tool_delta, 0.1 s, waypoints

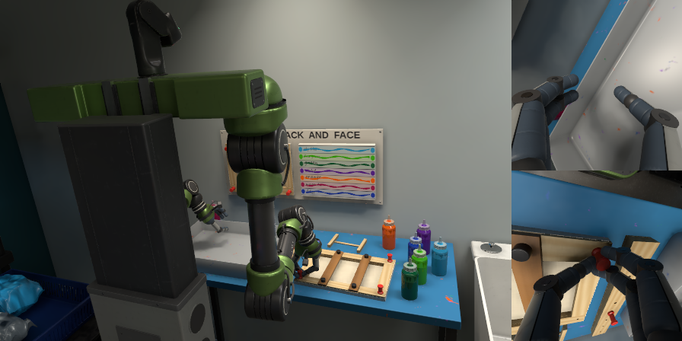R 86 770 1191, -22 95 21, -96 -25 11, 0, tips 0 -7 142, 12 14 146, -12 -1 142. L -207 718 1555, 52 64 56, 14 59 -80, 46, tips 0 32 145, 12 -31 147, -12 -31 147. Base. Camera 805, -3 30 95, 100 10 0

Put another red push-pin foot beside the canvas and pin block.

R499501498501500500500t500498500i500502500m500502500 L501500499500500500499t500500500i500500499m500500499 B500500500
